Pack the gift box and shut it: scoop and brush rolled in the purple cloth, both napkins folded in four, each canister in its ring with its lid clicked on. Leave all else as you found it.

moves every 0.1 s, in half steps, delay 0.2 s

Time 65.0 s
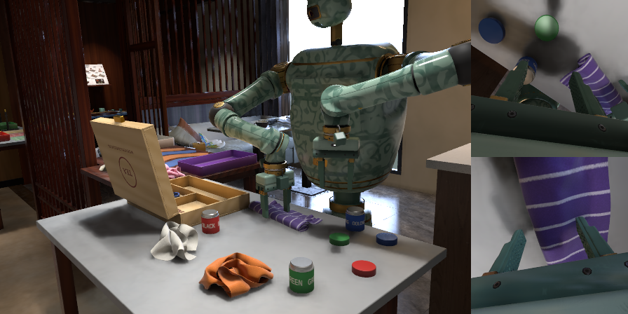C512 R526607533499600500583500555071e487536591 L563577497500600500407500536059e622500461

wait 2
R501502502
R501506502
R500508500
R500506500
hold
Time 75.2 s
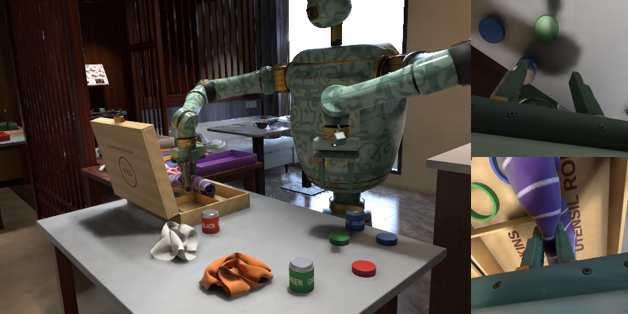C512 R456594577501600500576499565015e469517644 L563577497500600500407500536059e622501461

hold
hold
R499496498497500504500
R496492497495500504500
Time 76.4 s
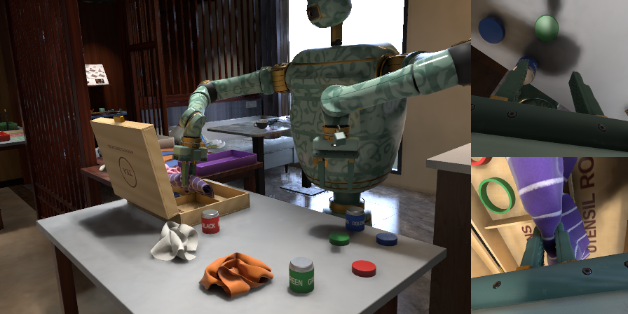C512 R454593575486598488575518564015e471517650 L563577497500600500407500536059e622501461

R490500493488500512500
R489502492489500514500
R492504493489500514500
R493506494489500514500
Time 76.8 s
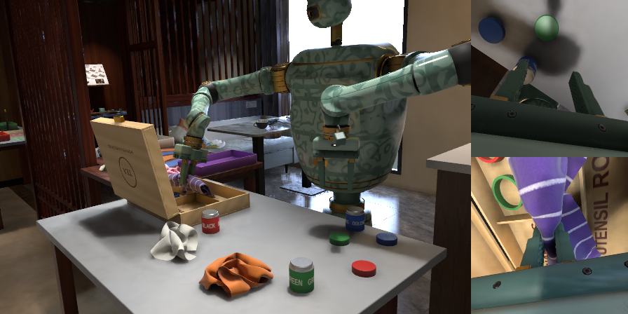C512 R452592574475595479572532561015e472518653 L563577497500600500407500536059e622501461

R497510499492500511500
R504518503494500507500
R507518506
R507514506
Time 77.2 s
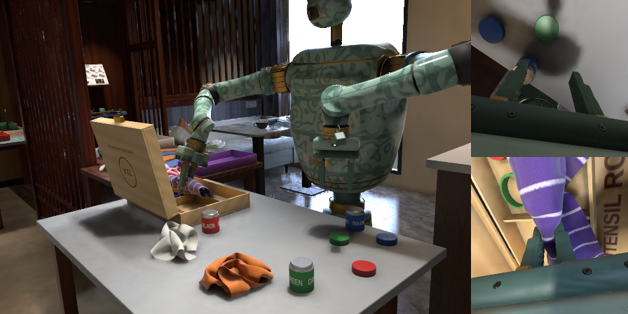C512 R451594573468591473569542559015e473520655 L563577497500600500407500536059e622501461

hold
hold
hold
R499498498
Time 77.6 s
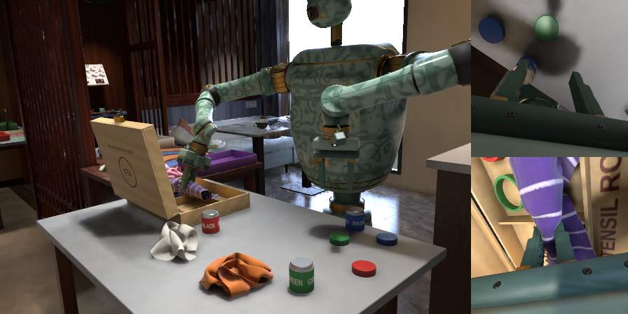C512 R452597573466590472568544559015e473522656 L563577497500600500407500536059e622501461

R496498495499500503500
R489496492497500504500
R487496491495500504500
R484496490495500504500
R486496489496500506500
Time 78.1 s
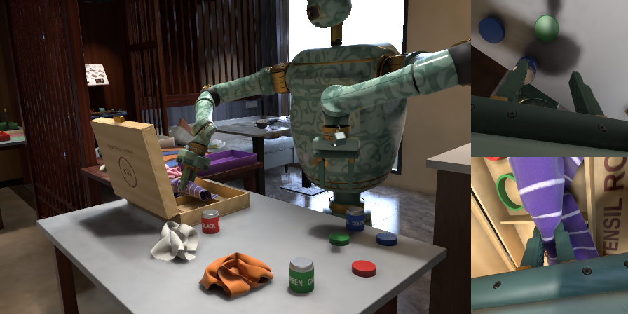C512 R451597572465589471568545558015e473522656 L563577497500600500407500536059e622501461

R489500490
R489504492497500504500
R493506494
R499506498
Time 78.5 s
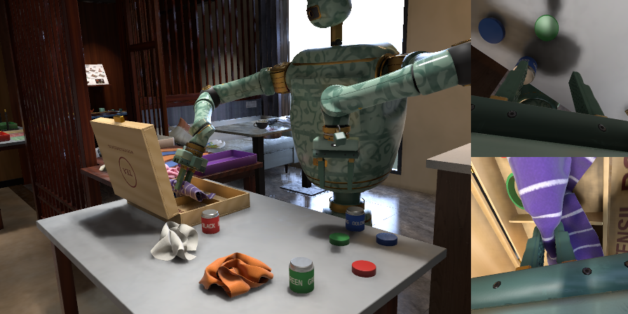C512 R448596570462587469566549557015e473523654 L563577497500600500407500536059e622501461

R501504502
hold
hold
hold
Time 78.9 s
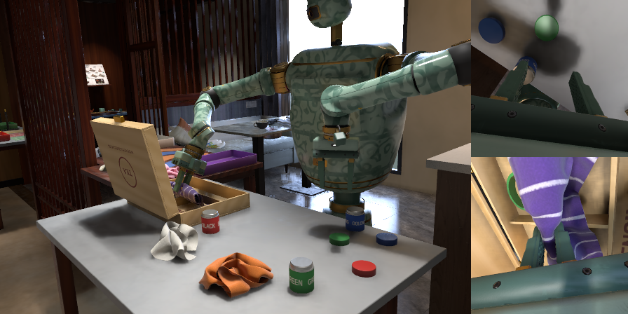C512 R447598569462587468565550557015e473524654 L563577497500600500407500536059e622501461

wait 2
R505500502
R510500507
R515500513502502499500
R518500516503502496500
R521500517
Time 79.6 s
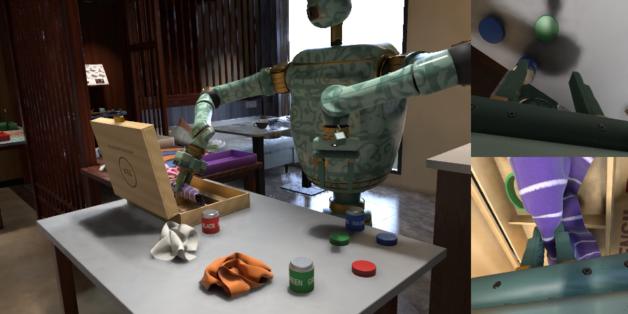C512 R448598570461587468565550557015e473524655 L563577497500600500407500536059e622501461

R521500517
R519500517504500498500
R520498515503500496500
R520498515503500496500
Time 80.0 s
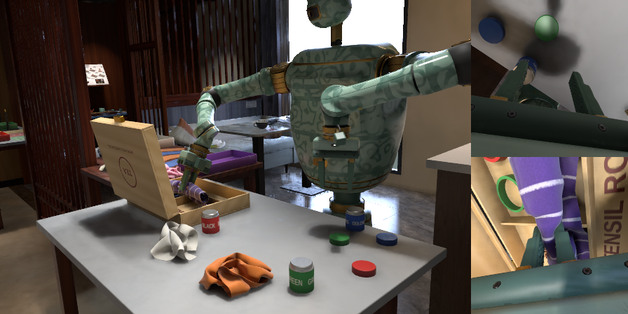C512 R452598573462588470567548557015e474523657 L563577497500600500407500536059e622501461

R521500517
R521498517503500496500
R519498517
R518498516503500496500
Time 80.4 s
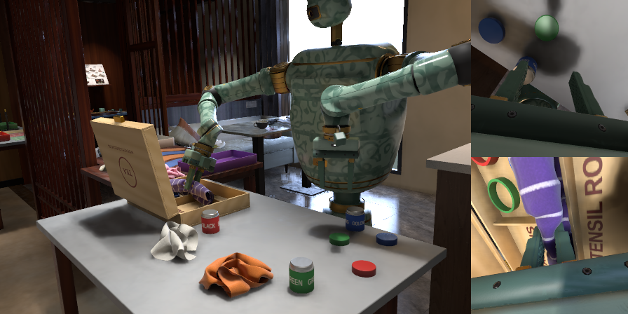C512 R456598577464589471568546558015e475523660 L563577497500600500407500536059e622501461

R520500515503500496500
R517498512
R511498510502500499500
R507500506
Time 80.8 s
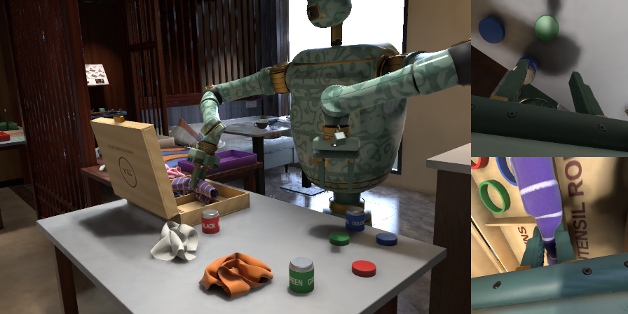C512 R460598580466590473569543559015e475522662 L563577497500600500407500536059e622501461

hold
hold
hold
R501498502
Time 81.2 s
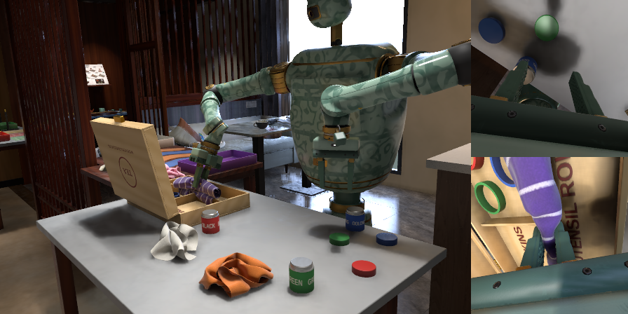C512 R462598581467591474569542559015e476522663 L563577497500600500407500536059e622501461

R504500505499500498500
R507500506501500497500
R508502507
R510502507501498497500
R511504508501498497500
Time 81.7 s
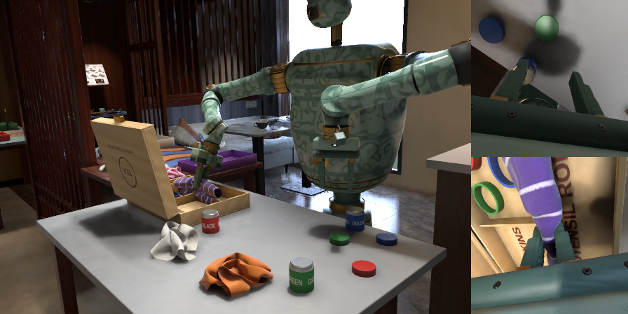C512 R462598582468591474569541559015e476522664 L563577497500600500407500536059e622501461

R511504508503500496500
R509506509503500496500
R508506507503500496500
R507508506503500496500
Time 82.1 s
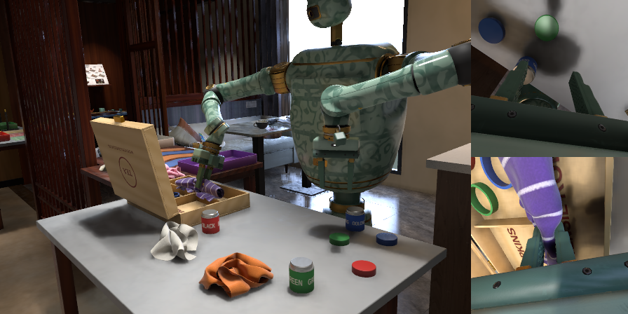C512 R464599584470592475570539560015e476522665 L563577497500600500407500536059e622501461

R506510504503500496500
R506510504503500496500
R504510505
R504510505503500496500
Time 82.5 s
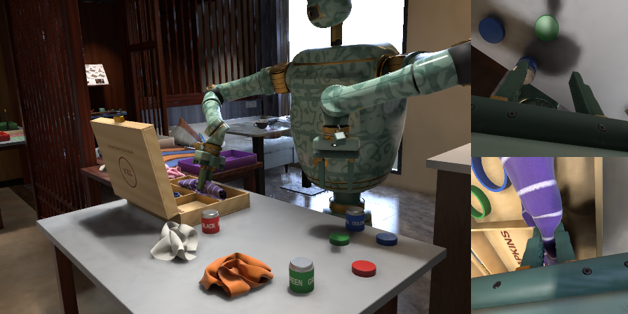C512 R466601585472593477571536561015e476522664 L563577497500600500407500536059e622501461

R504510503
R505510502501500497500
R505510502501500497500
R504510503503500496500
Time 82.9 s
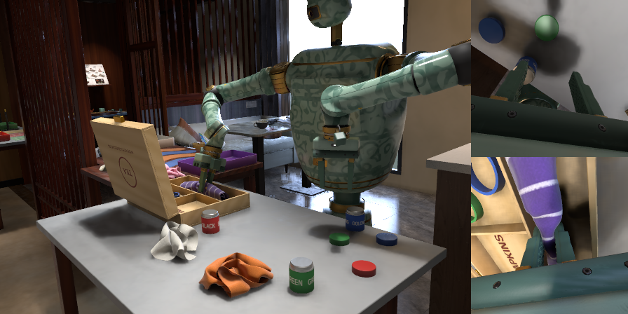C512 R467603586474594478571534561015e476523664 L563577497500600500407500536059e622501461

R504508503
R502506504502500499500
R501504502
hold
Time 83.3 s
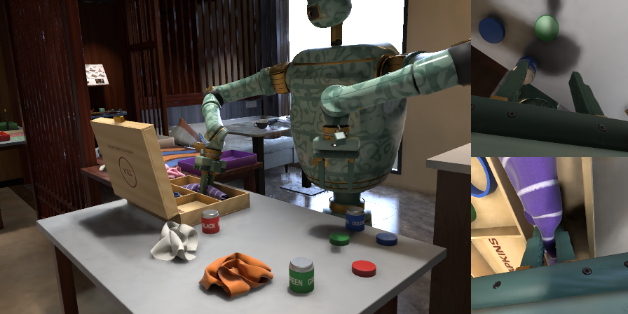C512 R467605586476595480572531562015e476524663 L563577497500600500407500536059e622501461

hold
R502498499500500500490
R502498499501500497500
R500498500503500496500
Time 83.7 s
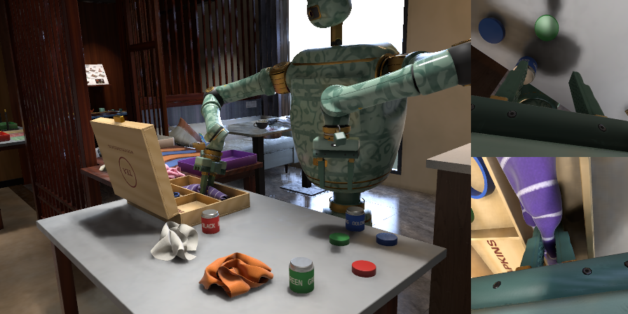C512 R467606586476595480572531562015e476524663 L563577497500600500407500536059e622501461

R501498502503500496510
R503498501503500496500e496492491
R502498499505500496500
R500498500505500496500
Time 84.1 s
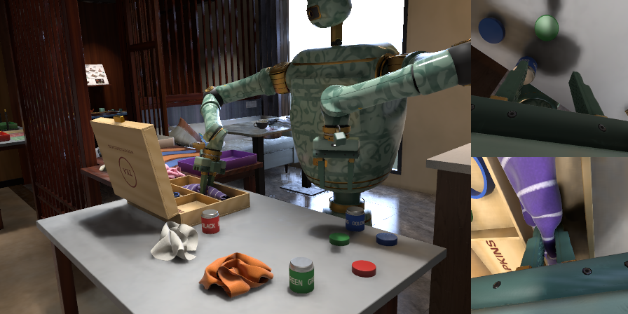C512 R467606586478596482573529562023e476524662 L563577497500600500407500536059e622501461

R501500502505500496505
R501498502503500496500
R500498500503500496507
R500498500503500496500
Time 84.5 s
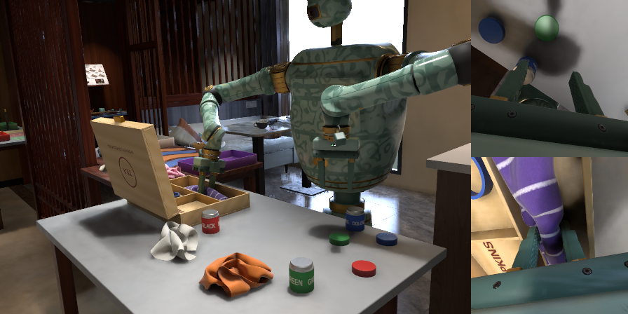C512 R468606586481597485574524563030e475523660 L563577497500600500407500536059e622500461

R502498499505500496503
hold
R501498502501500497500
hold
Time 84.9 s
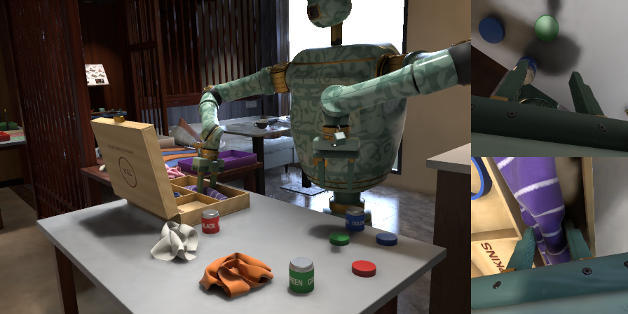C512 R468606586484598487574520564040e474522659 L563577497500600500407500536059e622500461

hold
hold
hold
R503492501504500498503
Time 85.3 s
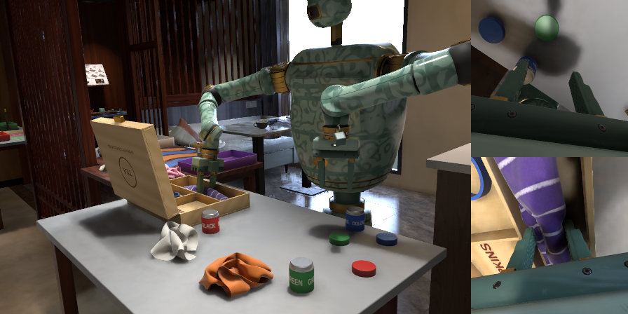C512 R468606587485598488575519564040e474522659 L563577497500600500407500536059e622500461

R503482501505500496506
R503470501507500492500
R504462500508500489503
R507460497507500490500
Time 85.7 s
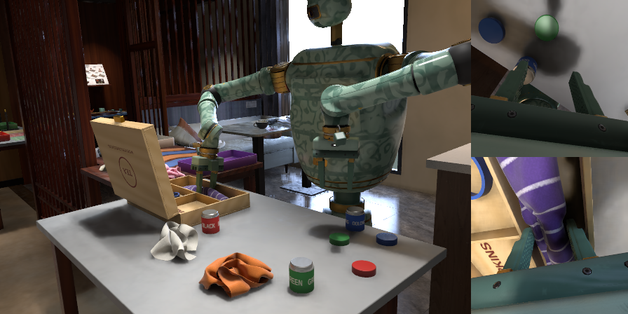C512 R468605587486598489575518564046e474522659 L563577497500600500407500536059e622500461

R508460494506500493503
R509462491506498495500
R510462489505500496500
R512464488505500496500
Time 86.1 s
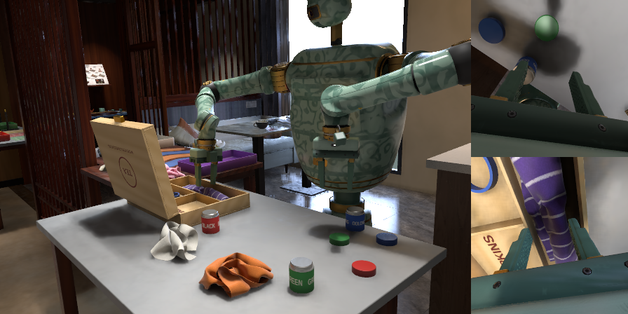C512 R469596586493600494576509565052e473518657 L563577497500600500407500536059e622500461

R514464487505500496504
R514462487503500496500
R514462487503500496503
R512464488503500496500
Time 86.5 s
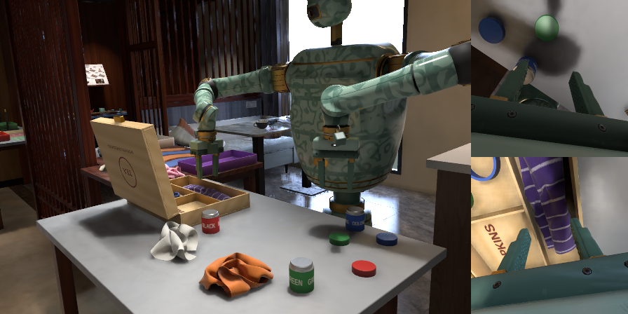C512 R471589584496600497576505565056e471515654 L563577497500600500407500536059e622500461

R512466488503500496500
R510470489503500496500
R507478492
R505488496
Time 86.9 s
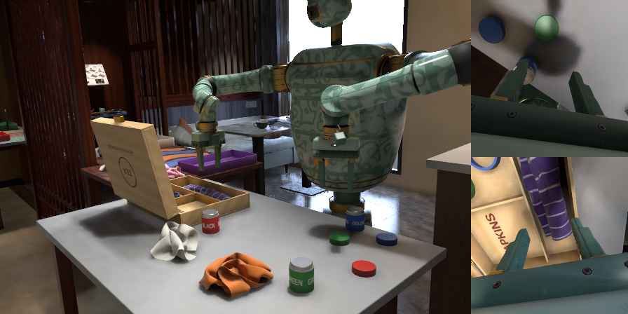C512 R474581581498600499576502565059e470512651 L563577497500600500407500536059e622500461

hold
hold
hold
L485502487498502501503
